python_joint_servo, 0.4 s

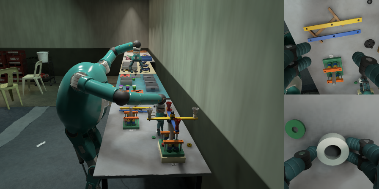R joints 85 45 -76 75 85 -79 -37, 556 -170 826, -1 0 -100, 9 100 0, 38, tips 0 -27 145, 12 27 147, -12 27 147. L joints 117 112 -78 120 -54 97 35, 315 349 1140, 0 -19 -98, 100 -5 1, 59, tips 0 39 146, 12 -37 146, -12 -38 146. Torso joints 464. Base. Camera 605 -1543 1506, -12 95 -29, 99 13 1
right.servo_j([1.477, 0.791, -1.328, 1.305, 1.485, -1.371, -0.652])
right.gripper.move(0.038)
right.move_thumb(0.000, -0.027, 0.145)
right.move_index(0.012, 0.027, 0.147)
right.move_middle(-0.012, 0.027, 0.147)
left.servo_j([2.042, 1.948, -1.356, 2.088, -0.936, 1.700, 0.618])
left.gripper.move(0.059)
left.move_thumb(0.000, 0.039, 0.146)
left.move_index(0.012, -0.037, 0.146)
left.move_middle(-0.012, -0.038, 0.146)
torso.move(0.464)
base.move(0.000, 0.000, 0.000)

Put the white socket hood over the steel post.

right.servo_j([1.546, 0.867, -1.307, 1.550, 1.522, -1.457, -0.324])
right.gripper.move(0.022)
right.move_thumb(0.000, -0.015, 0.142)
right.move_index(0.012, 0.016, 0.144)
right.move_middle(-0.012, 0.017, 0.144)
left.servo_j([2.040, 1.947, -1.357, 2.087, -0.937, 1.698, 0.617])
left.gripper.move(0.060)
left.move_thumb(0.000, 0.040, 0.146)
